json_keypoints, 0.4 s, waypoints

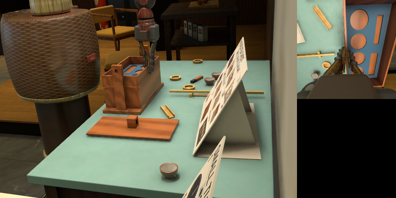R 413 99 918, -2 -1 -100, -99 -12 3, 6. Base. Camera 1029 -1159 1313, -42 84 -35, 90 42 -9
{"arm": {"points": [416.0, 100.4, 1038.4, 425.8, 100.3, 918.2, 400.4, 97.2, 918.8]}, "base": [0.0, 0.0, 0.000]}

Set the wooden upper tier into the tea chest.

{"arm": {"points": [415.7, 100.0, 1036.9, 433.5, 100.8, 916.4, 391.8, 95.7, 917.5]}, "base": [-0.1, 0.0, 0.000]}
